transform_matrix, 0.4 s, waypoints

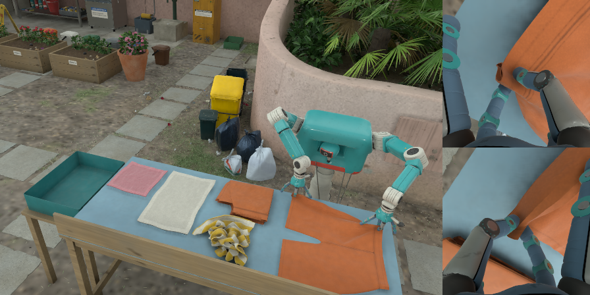R 487 -155 867, -1 0 -100, 100 3 -1, 0, tips 0 -4 124, 85 0 118, 0 10 123, -75 0 122. L 593 284 867, 0 0 -100, 100 3 0, 2, tips 0 4 123, 75 0 122, 0 -11 124, -85 0 117. Base. Camera 2025 -139 2095, -80 -24 -54, -32 95 5
right matrix: -0.028 1.000 -0.008 0.487 1.000 0.028 0.002 -0.155 0.002 -0.008 -1.000 0.867; gripper: 0.000; thumb: 0.000 -0.004 0.124; index: 0.085 0.000 0.118; middle: 0.000 0.010 0.123; ring: -0.075 0.000 0.122
left matrix: -0.033 0.999 -0.004 0.593 0.999 0.033 -0.005 0.284 -0.005 -0.004 -1.000 0.867; gripper: 0.002; thumb: 0.000 0.004 0.123; index: 0.075 0.000 0.122; middle: 0.000 -0.011 0.124; ring: -0.085 0.000 0.117
base: 0.000 0.000 0.000

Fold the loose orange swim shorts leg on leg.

right matrix: -0.028 1.000 -0.013 0.455 1.000 0.028 0.000 -0.156 0.000 -0.013 -1.000 0.870; gripper: 0.001; thumb: 0.000 0.021 0.104; index: 0.085 0.000 0.117; middle: 0.000 -0.023 0.096; ring: -0.076 0.000 0.122
left matrix: -0.033 0.999 -0.004 0.561 0.999 0.033 -0.005 0.283 -0.004 -0.004 -1.000 0.867; gripper: 0.000; thumb: 0.000 -0.020 0.105; middle: 0.000 0.024 0.096; ring: -0.085 0.000 0.118
base: -0.001 0.000 0.000
